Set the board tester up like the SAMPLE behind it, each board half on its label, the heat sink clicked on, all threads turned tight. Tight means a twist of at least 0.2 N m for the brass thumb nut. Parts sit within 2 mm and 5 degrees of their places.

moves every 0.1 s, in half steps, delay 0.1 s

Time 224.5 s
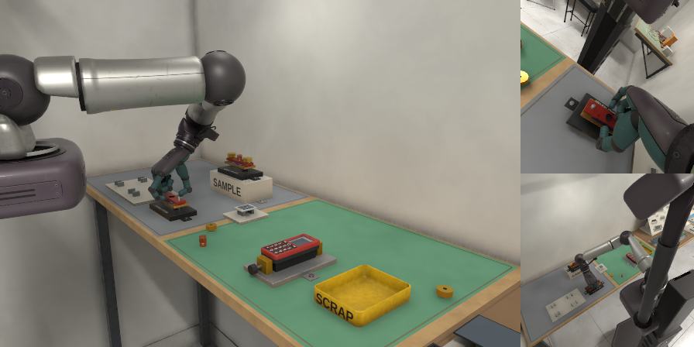C515 R440586517504600499422503438023t516520606i517574607m506543573r490540562l479539557e480507457

R519448476500514500500m500500501r500500502l500500502
R531450460501526502500r500500502
R542462451501536502500r500500502e522480409
R545480445501544502500
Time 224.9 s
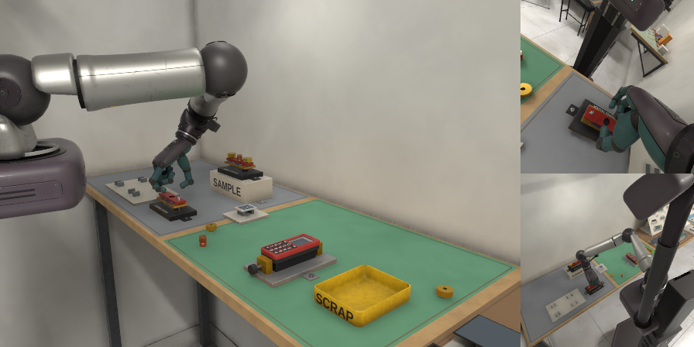C515 R443579513504600499417503445023t516520606i517574607m506544574r490540565l478539559e483502448

R545490445501548502500r500500501
R542496448500548503500
R542498451500548503500
R540498452501548502500
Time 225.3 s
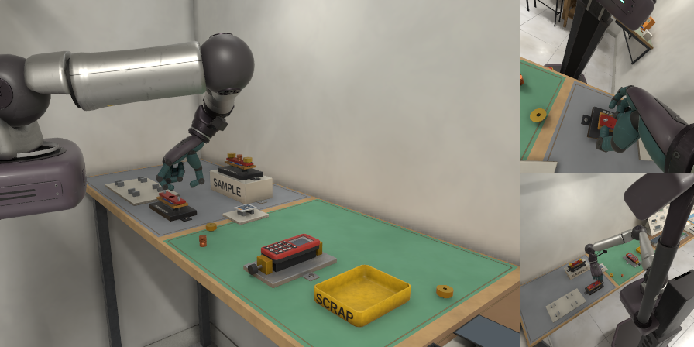C515 R451577504503600499405502469023t516520606i517574607m506543574r490540566l478539559e485500432

R539498453501548502500e500502408
R538498452501546502500
R540500452501546502500
R542500451501546502500
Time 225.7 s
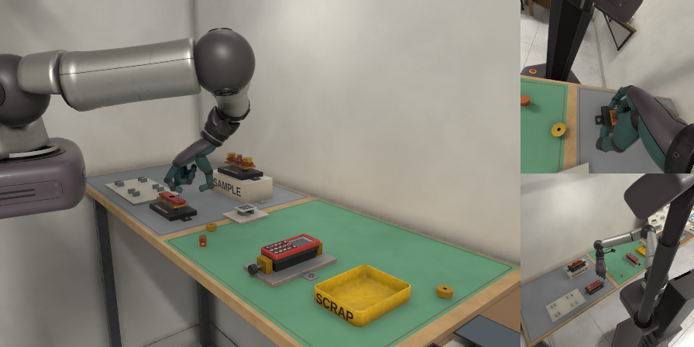C515 R458577497501600499400501496023t516520606i517574607m506543574r490540566l478539559e485500416

R543502449501548502500
R544510446501546502500
R545524445503544500500
R537538454503536500500
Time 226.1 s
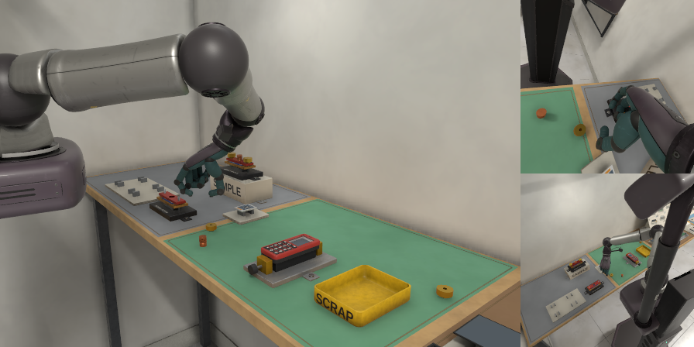C515 R465578489500600499403500522023t516520606i517574607m506543574r490540566l478539559e482499402

R524546469500524500500
R511544485500512500500e497526484
R503532495e500526494
R499518498e501516502
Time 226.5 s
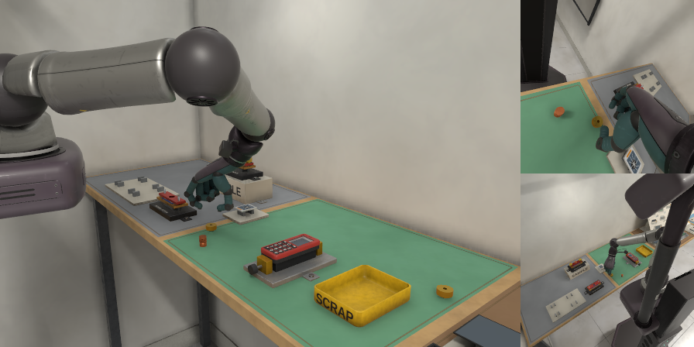C515 R470585484500600500407500536023t516520606i517574607m506543574r490540566l478539559e481503397

Re500508500
R499502498
hold
hold
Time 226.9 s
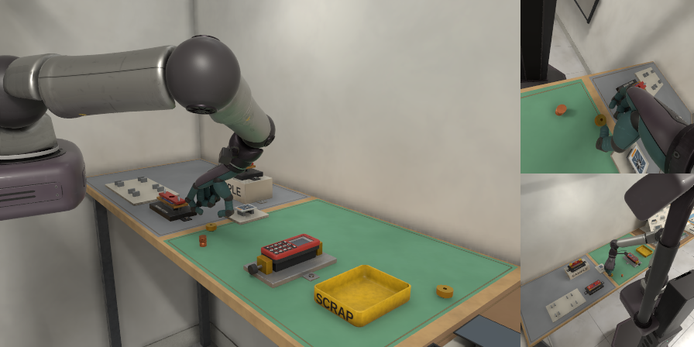C515 R470587484500600500407500536023t516520606i517574607m506543574r490540566l478539559e481504397

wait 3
R497500500
hold
hold
R497512503
R497524505
R495536507
